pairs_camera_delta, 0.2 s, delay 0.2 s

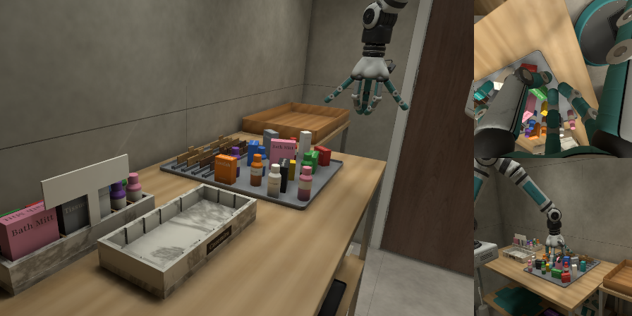R 376 -144 978, -4 95 32, -35 29 -89, 15, tips 0 -16 147, 111 -36 131, 9 12 147, -9 13 147, -111 -36 131. Base. Camera 354, 5 -95 -32

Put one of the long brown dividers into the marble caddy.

position x=-2 y=+35 z=+12 rotation rx=+0.0 ry=+0.0 rz=+0.1 grip=-1 thumb thumb_x=+0 thumb_y=+0 thumb_z=+0 index index_x=+2 index_y=-1 index_z=-2 middle middle_x=+0 middle_y=+0 middle_z=+0 ring ring_x=+0 ring_y=+0 ring_z=+0 little little_x=-2 little_y=-1 little_z=-2
